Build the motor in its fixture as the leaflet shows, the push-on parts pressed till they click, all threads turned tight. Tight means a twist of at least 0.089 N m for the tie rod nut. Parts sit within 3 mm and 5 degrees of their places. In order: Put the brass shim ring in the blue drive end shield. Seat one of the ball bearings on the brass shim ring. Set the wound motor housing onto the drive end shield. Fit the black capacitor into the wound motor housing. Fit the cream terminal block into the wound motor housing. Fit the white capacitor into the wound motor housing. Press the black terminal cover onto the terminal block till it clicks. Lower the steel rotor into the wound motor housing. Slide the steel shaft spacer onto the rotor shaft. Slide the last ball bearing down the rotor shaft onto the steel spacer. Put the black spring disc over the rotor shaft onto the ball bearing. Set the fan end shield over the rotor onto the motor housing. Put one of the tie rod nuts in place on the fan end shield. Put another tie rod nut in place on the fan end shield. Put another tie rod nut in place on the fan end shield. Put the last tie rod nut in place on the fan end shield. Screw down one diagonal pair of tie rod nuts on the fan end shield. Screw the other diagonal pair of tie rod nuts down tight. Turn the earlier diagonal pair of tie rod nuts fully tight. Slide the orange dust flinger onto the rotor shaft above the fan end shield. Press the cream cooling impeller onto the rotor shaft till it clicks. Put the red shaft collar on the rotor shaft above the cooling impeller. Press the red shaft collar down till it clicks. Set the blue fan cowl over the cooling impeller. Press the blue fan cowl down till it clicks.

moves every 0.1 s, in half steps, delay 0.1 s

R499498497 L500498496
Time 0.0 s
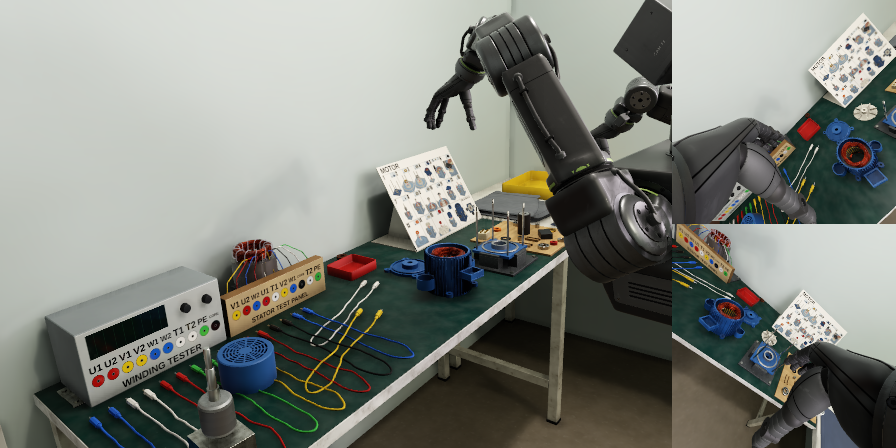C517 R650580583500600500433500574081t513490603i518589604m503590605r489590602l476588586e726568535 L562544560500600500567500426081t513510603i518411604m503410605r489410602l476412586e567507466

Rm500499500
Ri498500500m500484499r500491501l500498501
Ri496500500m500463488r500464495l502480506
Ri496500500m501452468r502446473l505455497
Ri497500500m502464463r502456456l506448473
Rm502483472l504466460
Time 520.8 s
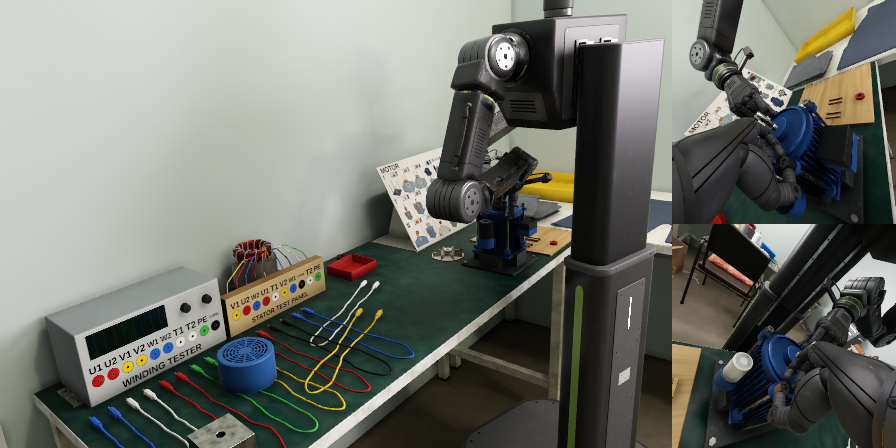C517 R608616649502599489516489402008t514525591i515554592m505536562r492534555l482533550e663539688 L608616616499599511508511401009t515476590i515446591m506464562r492466556l482467550e557580534

R499498497500502500500t500498500i501494500 L501502498500502500500i501505500
Rt500498499i500499499 Lt500503500i500505500
Rt501504497i501495497m500500499r500500499l500500499 Lt500502500i500501500
R501500498500502500500t501509495i502491494m500500497r500500497l500500498 L501500498500502500500t500496498i500504498m500500499r500500499l500500499
Rt501511494i502489493 Lt501491496i502508495m500500497r500500497l500500498
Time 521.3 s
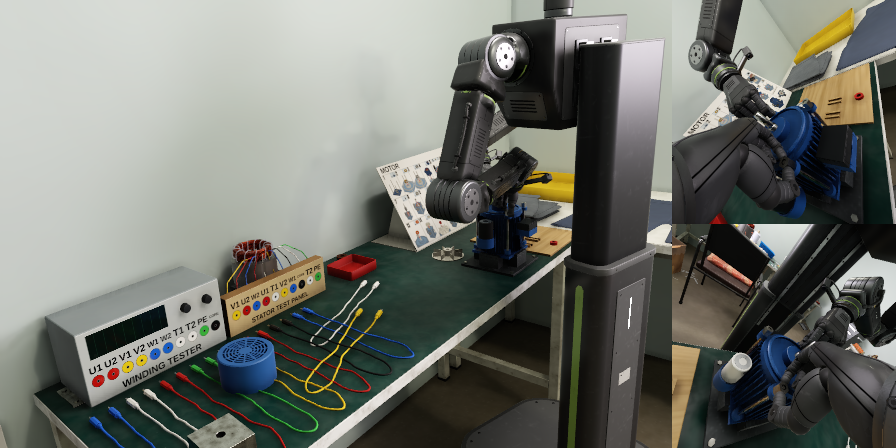C517 R607616648502599489516489402005t514526590i515549592m505536563r492534555l482533550e663539688 L608616616499599511507511401005t515475591i515451592m506463562r492466556l482467550e557580534

R501498498500512500500t501510495m500500497l501500498 L500500496500510500500t501489495i502510494l501500498
R503498499502548501500t501511495i501488493m500500497r500500498l501500498 L501500498500534500500m500500497l501500498
R502498501502588501500r500500498 L501500498500562500500t501489495i502511494m500500497r500500498l501500498
R502500501500614500500m500500497r500500498l500500498e609492495 L500500500500582500500r500500498
R501500503500624500500r500500498l500500498 L500500500500588500500m500500497r500500498l500500498
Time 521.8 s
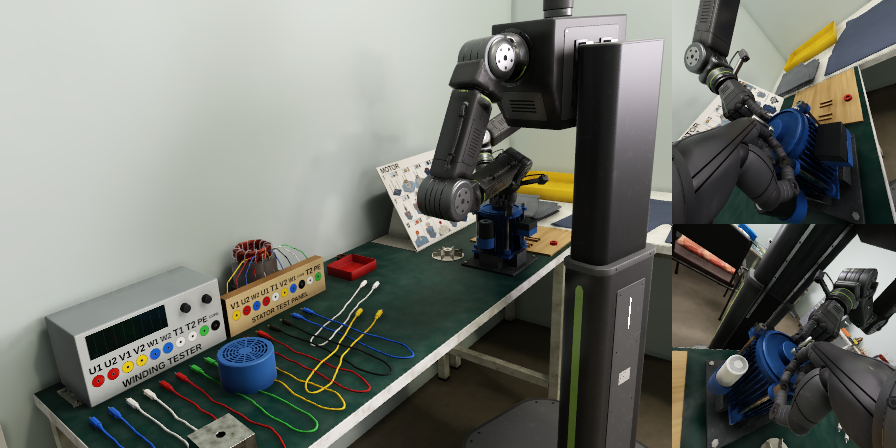C517 R607616649499599490493490401003t514527590i516548592m505536558r492534551l483533547e670539688 L608616616501599510490510401003t515473590i515451591m506463559r492466553l483467547e551578536

R503500504500618500500 L500500500500584500500r500500498l500500498
R504500502499610502500m500500498r500500498l500501498 L500500500500578500500e413452582
R504498502496586503500e562502482 L500498500500562500500m500500498r500500498l500500498
R503496499496552505500 L500498500500538500500
Rt504511496m500501498r499501499l500501499
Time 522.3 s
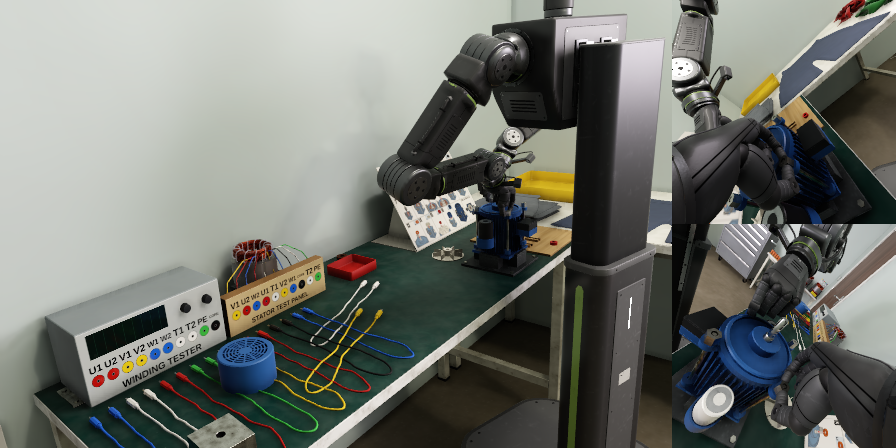C517 R607616649493600494423491437003t512527590i515549592m505536555r492534549l482533544e687536686 L609616616506599508437510423003t515472590i515451592m506463555r492467550l482467545e531569551

Li503512493m500499498r500499499l500499499
hold
hold
Rt504508496i502490494r500501499 Lt500492496i502509495
Rt501503499i500496498r500501500 Lt500497499i501503499
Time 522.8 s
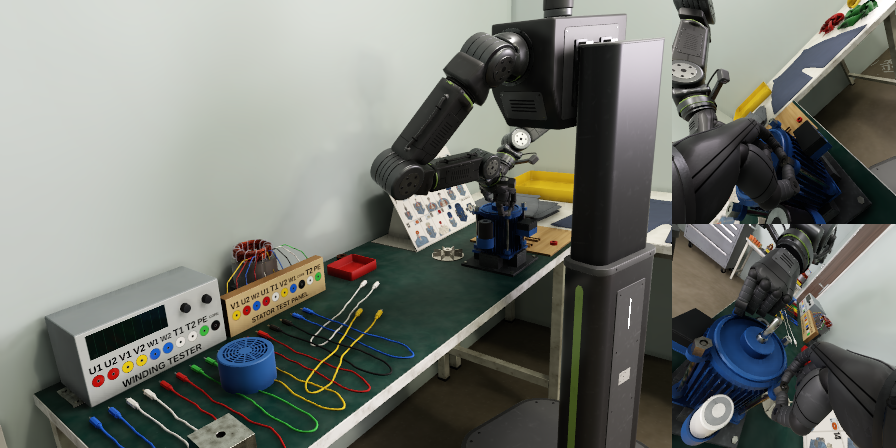C517 R607616649491599494417489445004t512527590i515549593m505537553r491535548l482534543e690538685 L609616616507599508432510428003t516473590i515451592m506462553r492466548l482466543e529568553

Rt500499500i500501500r500499500 Lt500501500i500499500m500500501
R501500498500496500500t500498500r500499500 L501500498500496500500t500502500
R501500498500490500500t500497500i500502500 L501500498500490500500t500502500i499498500
R499500497500484500500t500497500i500502500 L501500498500484500500t500503500i500498500
R499498497500486500500t500497500i500504499 L500500496501486498500t500503500i500497500
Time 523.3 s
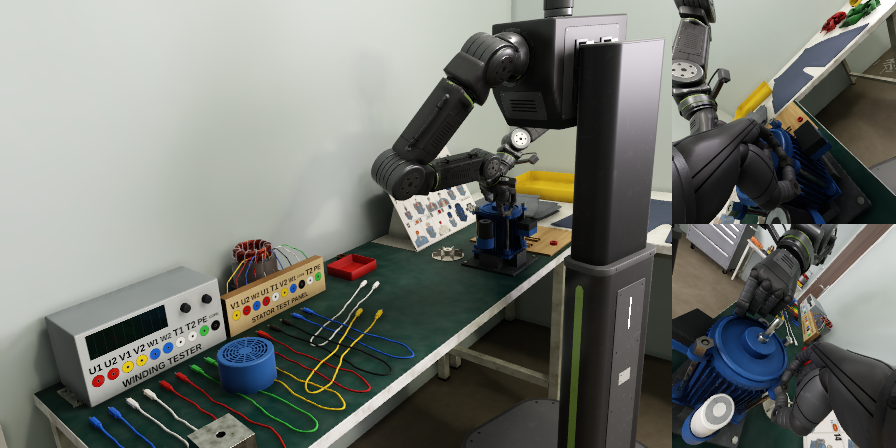C517 R607616649491599494418489443006t512526590i515551593m505537553r491534548l482534543e690537685 L609616616506599508433510426006t516474590i515449592m506462553r492466548l482466543e530568553

Rt500499500i499503499 Lt500502500i500496500m500501502r500500502l500500501
Rt501500500i499503499m500499504r500500502l500499502 Lt499500500m500501504r500501503
Rt502501500m500500505r500500505l500499504 Lm500501506l500501504
Rm500500506 Lm500500505r499499504l500501503
Ri500499500m500500505 Lm500500505r499499504
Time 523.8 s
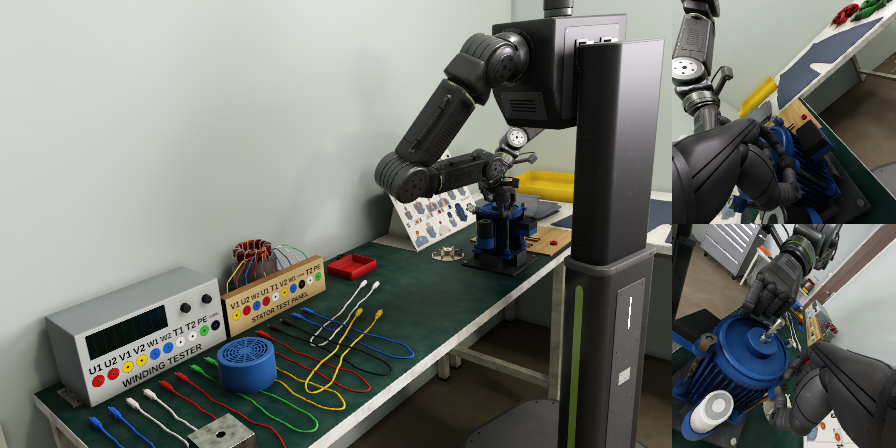C517 R607616649492599493422489438010t513524590i514555592m506537556r492534550l482534545e688536686 L609616616507599509438511422009t515476590i515445592m506464557r492467551l482466545e531569550

R501500498500490500500t501503500i500496500m500500505r500500504l501499504 L501500498500498500500t500496500i500504499r500500504l500501504
R501502498503456499500t501504500i501495500 L501500498500492500500t500495500i500505499
R499502497502424501500i501495500 L500500500500486500500i500505500
R496500498499426502500i501495500 Li501505500
R496500498497450501500t500502500i500500499 L500498500t500500499i500502499
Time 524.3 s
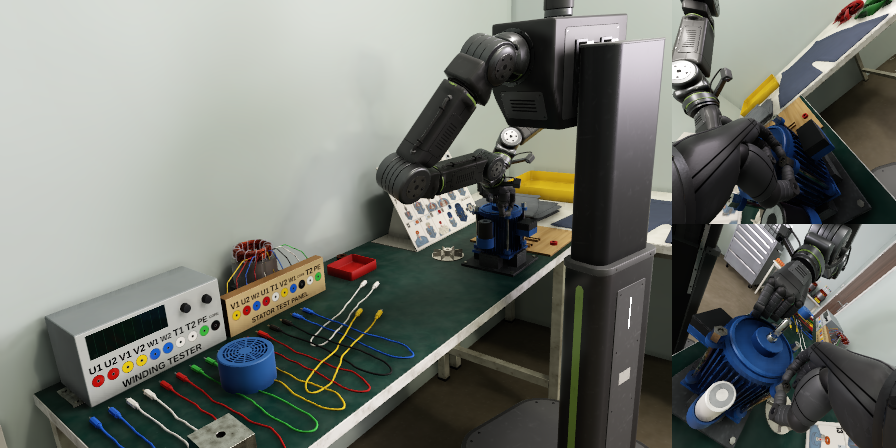C517 R608616649494600493436490424005t514527590i515552592m506537562r492534555l482532550e685537687 L609616616506599509441511420004t515472590i515449591m506464562r492466555l482468550e532570549

R499500497500476500500t501507496i502491495m500500499r500500499l500501499 Lt502487492i503514491m500500498r500500498l501499498
R501500498t503519488i504481486m500500497r500500497l500500498 L503500499500502500500t504476483i506522481m500500497
R501500498500498500500t505528478i507474476 Lt505471477i507525476r500500497
R501498498500504500500t505528477i506474476m500500497l501500498 L501498498500506500500m500500497l501500498
R503500499500534500500t506530475i507472474m500500497r500500498l501501498 L503498499500534500500t505470475i507527475r500500498
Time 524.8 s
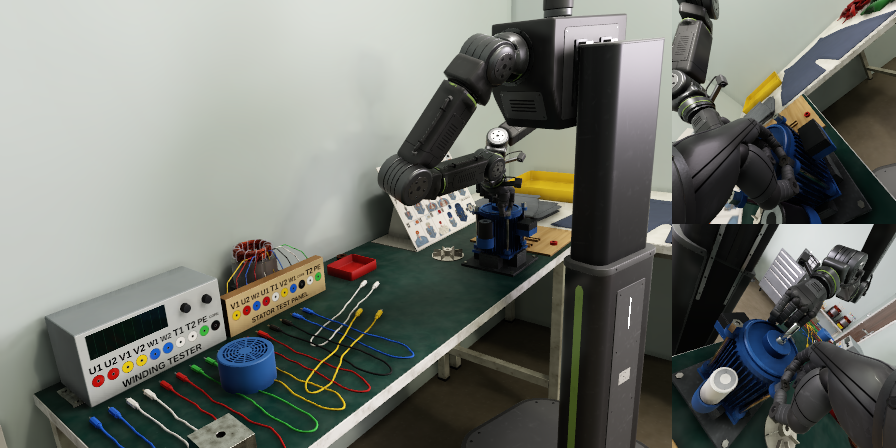C517 R607616649495599491454490412003t514528590i516549591m506537560r492534553l482532549e680538687 L609616616506599509442511419002t515472590i515451591m506464560r492466553l482467548e533570548

R502502501503572499500i507472474r500500498e541482498 L504500500500572500500m500500497r500500498l500500498
R503500499500596500500t506529475m500500497r500500498l500500498e562492488 L506500501500596500500t505471475r500500498l500500498
R502500496496602503500r500500498l500500498e583530463 L506500501500602500500
R502498496496596505500 L504500500500596500500i508528473m500500497r500500498l500500498
R503498499498574504500m500500498r500500498l500500498 L504498500500570500500
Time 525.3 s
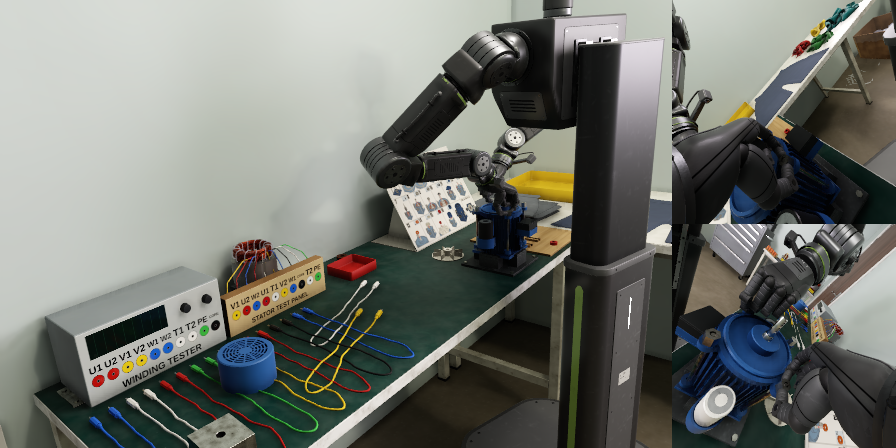C517 R607617649493600495420491441002t513530590i516551591m506537556r492534551l482533546e689538685 L609616616509599505412510454001t516471590i515450592m506463556r492467550l482467546e522561566

L503498499500540500500
R499498502501520503500i507470472m500500498r500501498l500501498 Lm500499499r499499498l500499499
hold
hold
hold
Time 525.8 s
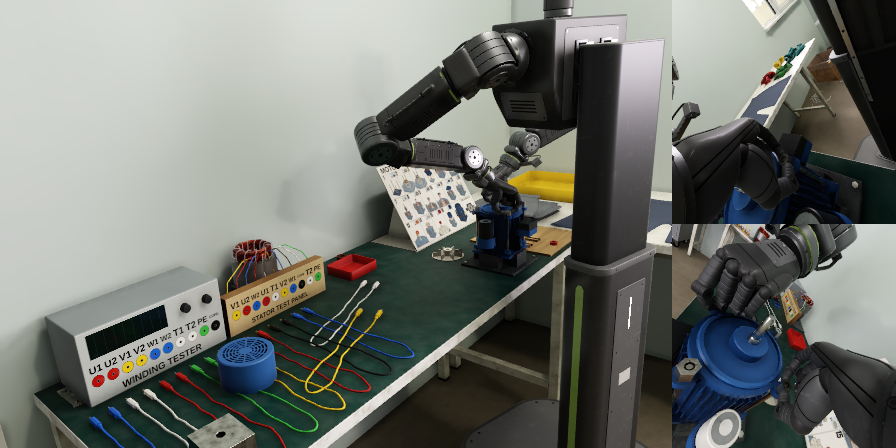C517 R608616649490599496405490469002t511530590i516552592m506537553r492535548l482534543e699545678 L609616616510600502402510483002t516470590i515450592m506463553r492466548l482466544e520552580

Rt506519487i503478486 Lt502481487i505520486r500499500
R499500502500500500500t501504498i500495498 Lt500496498i501504498r501500500
Rt500499500i500501500 L504498497500498500500t500501500i500499500r500501500
Rt500499500i500502500 Lt500502500i500498500r500501500
R500500500500498500500t500498500i500503500 L501498498t500502500i499497500
